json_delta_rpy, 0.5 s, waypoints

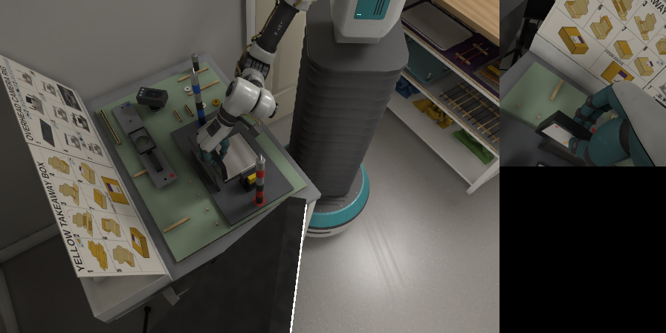R 435 -429 1029, 0 2 -100, 55 -84 -2, 10, tips 16 32 124, 24 58 125, 8 57 125, -10 42 56, -22 41 51. Base. Camera 1024 -293 1948, -52 -3 -85, -5 100 -1

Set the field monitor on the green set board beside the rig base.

{"arm": {"position": {"x": -155.3, "y": 49.3, "z": -52.3}, "rotation": {"roll": -3.5, "pitch": -5.1, "yaw": -7.5}, "grip": 0.00, "thumb": {"thumb_x": 2.4, "thumb_y": 27.1, "thumb_z": -11.0}, "index": {"index_x": -2.5, "index_y": -11.9, "index_z": -5.0}, "middle": {"middle_x": -2.6, "middle_y": -13.7, "middle_z": -7.1}, "ring": {"ring_x": -0.1, "ring_y": 0.2, "ring_z": -0.2}, "little": {"little_x": 0.4, "little_y": 0.0, "little_z": 0.0}}, "base": {"forward": 0.2, "left": 0.0, "turn_left": 0.0}}
